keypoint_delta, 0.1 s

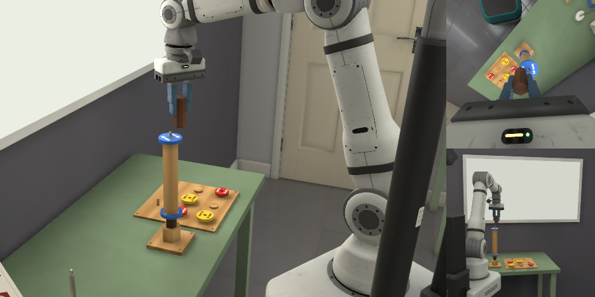R -91 391 1146, 0 100 1, -84 0 -54, 25. Base. Camera 762, 1 40 92, 100 -3 0

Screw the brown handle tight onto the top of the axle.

R497500500489500494509500506 B500500500
